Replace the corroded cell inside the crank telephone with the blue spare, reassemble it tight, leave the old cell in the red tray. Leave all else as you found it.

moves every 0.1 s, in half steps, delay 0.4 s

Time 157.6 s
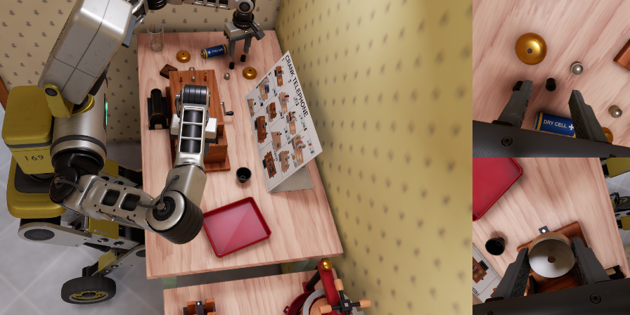C557 R494743401500600500401500511052e489690329 L527760528500600500411500455047e455707531

R500598494500536500500e516540503
R499576498500524500500e514532506
R499552498500514500500e510524505
R500526500e506510504
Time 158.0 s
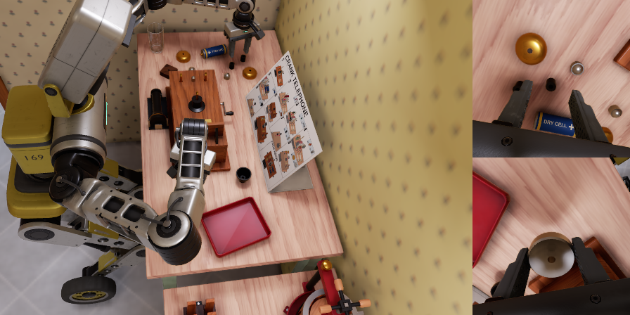C557 R494766396500600500408500539052e491699325 L527761528500600500411500455047e455707531

hold
R500498500
hold
hold
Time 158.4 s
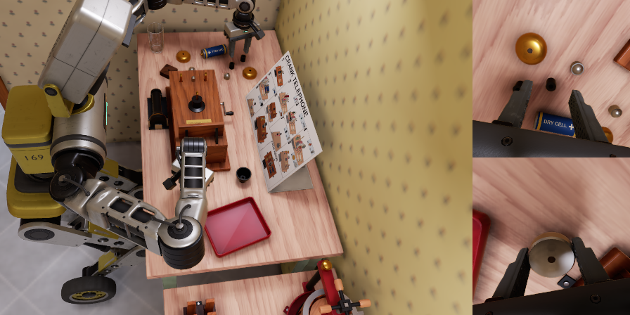C557 R494779396499600500414500550052e493705326 L527760528500600500411500455047e455707531

R500506500
R500516500
R498516501
R500510500499500498518
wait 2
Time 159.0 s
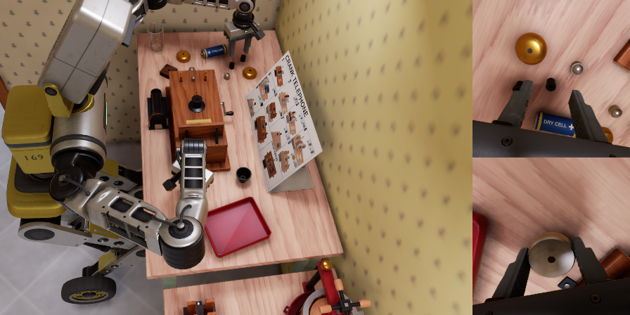C557 R494780396499600500414500550052e493706327 L527761528500600500411500455047e455707531

hold
hold
hold
R500474500
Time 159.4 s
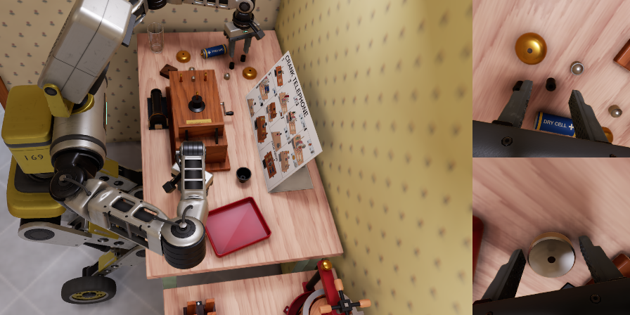C557 R494782396500600500414500550070e494706327 L527761528500600500411500455047e455707531

R500444500500502500484
R499416503500512500500
R499400504501522502500
R501392508501528502500e477446501
R500392513500530500500
R499398523498530501500
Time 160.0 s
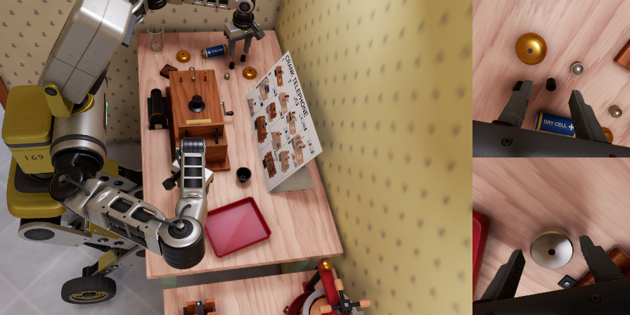C557 R494774396500600500414500552055e492701326 L527761528500600500411500455047e455707531

R500410532498528501500
R501432542500524500500
R501454554500520500500
R501476573500522500500e511466572
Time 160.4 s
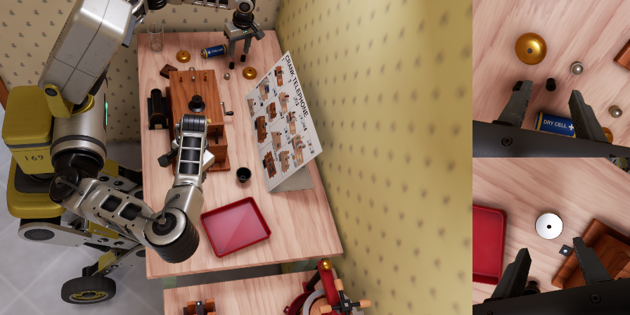C557 R494751398500600500427500568054e487690327 L527761528500600500411500455047e455708531

R500490592500524500500e514468590
R500498603500528500500e512476601
R499500608500530500500
R500498609502530499500
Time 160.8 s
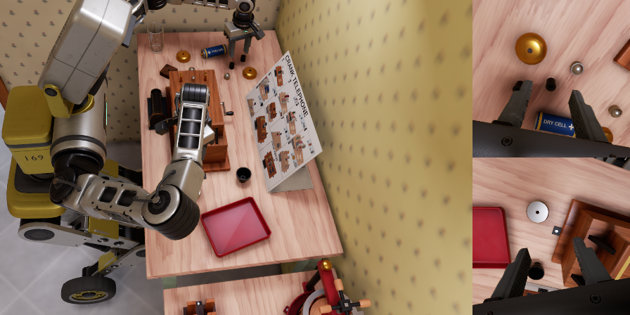C557 R494738408500600500440500580054e489682339 L527760528500600500411500455047e455707531

R500498611502530499500
R500498609500528500500
R500500603500528500500
R499500582502522499500
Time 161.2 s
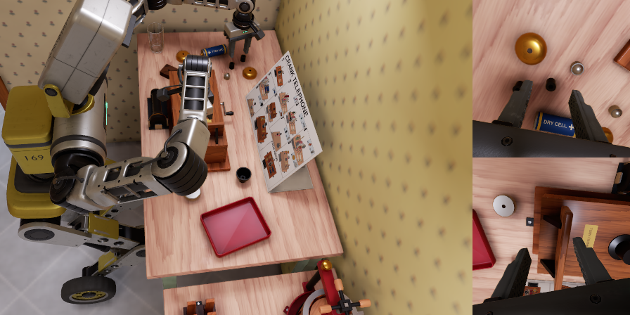C557 R494737431500600499459501591054e490678362 L527761528500600500411500455047e455708531

R501500556502516499500
R502500527
R501500508
hold
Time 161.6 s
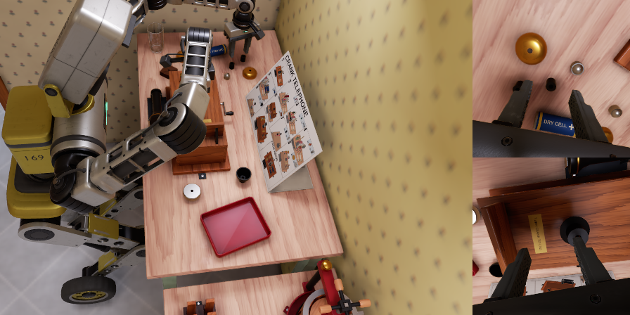C557 R494736454499600499479501598054e487679384 L527761528500600500411500455047e455708531

hold
R502516499
R502534499
R500548500
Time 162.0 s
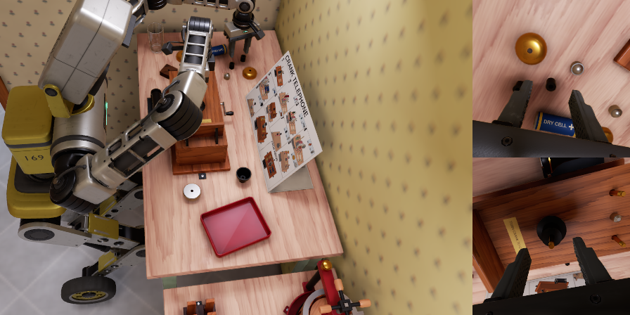C557 R494736459499600500484500599054e486680388 L527760528500600500411500455047e455708531

R500552500
R499550498
R500542500
R500530500
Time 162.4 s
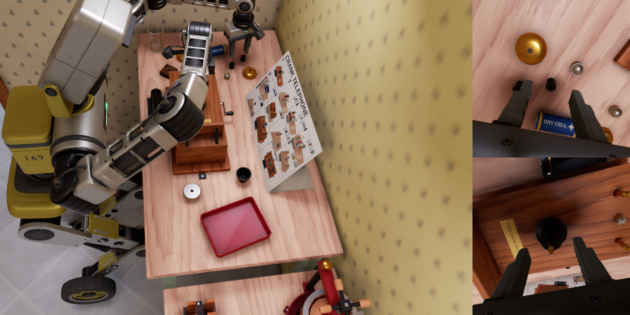C557 R494742459500600500484500599054e488682388 L527761528500600500411500455047e455708531

R500518500
hold
hold
R500500500500500500460
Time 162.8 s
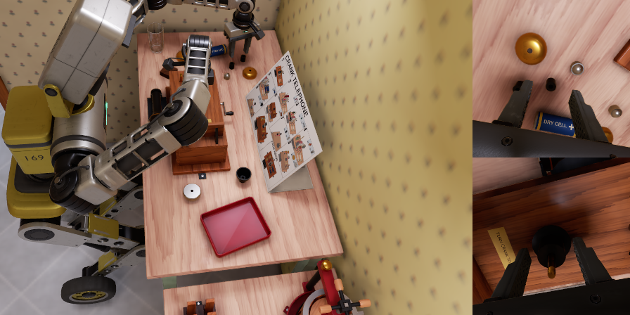C557 R494752459499600500484500599054e490686388 L527761528500600500411500455047e455708531

R500500500500500500460
R500500500500500500464
hold
hold
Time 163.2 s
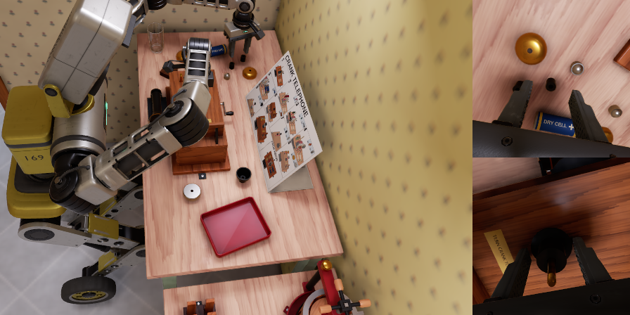C557 R494753459500600500484500599037e490686388 L527761528500600500411500455047e455708531

hold
R500490500
R500480500
R500464500
R500448500
R500424500
R500408500
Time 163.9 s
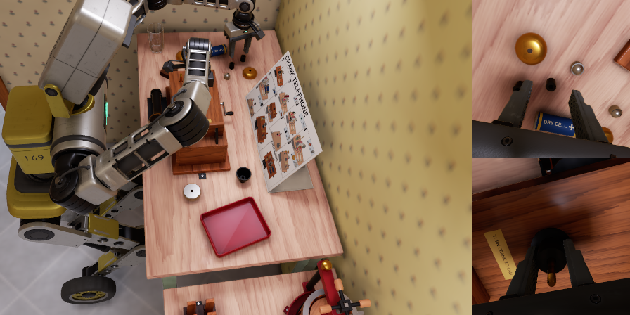C557 R494752459499600500484500599032e490686388 L527761528500600500411500455047e455708531

R500404500
R499408496499496498500
R498416486499490498500
R495428472502486499500e488470475
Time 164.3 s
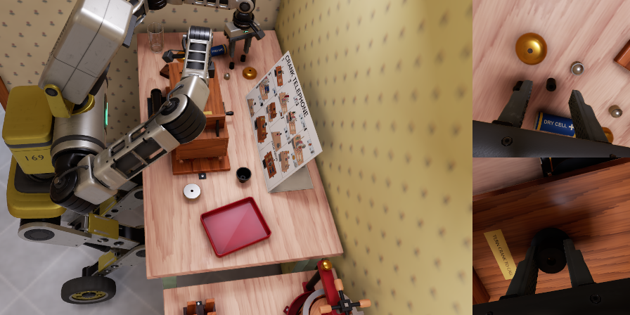C557 R494738459499600500484500599032e487681387 L527761528500600500411500455047e455708531

R495438451502484499500e495470453
R494444435500484500500e499474437
R489454421498482501500e501480426
R489462415500480500500e501484418
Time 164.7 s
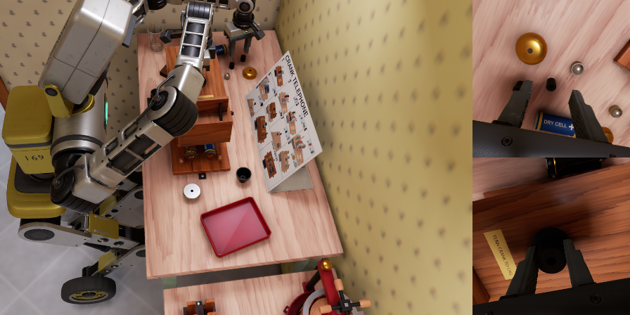C557 R493721456500600500477500597032e483675385 L527761528500600500411500455047e455707531

R489468409499480498500e499490414
R489472409499480498500e499496414
R487478409498480501500e498502415
R487482409498482501500e494508416
